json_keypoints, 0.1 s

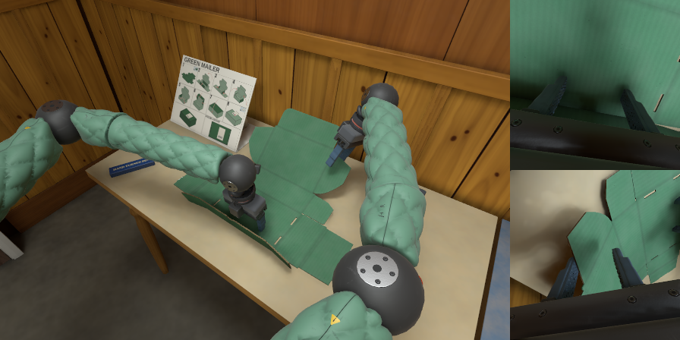R 1020 -139 113, -26 28 -92, -92 22 33, 50. L 754 -12 16, 14 0 -99, -2 -100 0, 80. Base. Camera 361 -347 697, 57 45 -69, 60 -80 -2
{"right": {"points": [1051.3, -173.0, 224.2, 1052.0, -146.8, 101.9, 987.5, -131.5, 125.0]}, "left": {"points": [736.9, -11.5, 134.7, 752.9, -61.8, 15.9, 755.0, 37.9, 15.9]}, "base": [0.0, 0.0, 0.000]}

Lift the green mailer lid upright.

{"right": {"points": [1019.8, -180.6, 256.7, 1025.0, -146.7, 136.5, 959.0, -136.2, 156.9]}, "left": {"points": [737.7, -11.0, 122.4, 754.1, -61.6, 3.8, 755.8, 38.2, 3.5]}, "base": [0.1, 0.0, 0.000]}
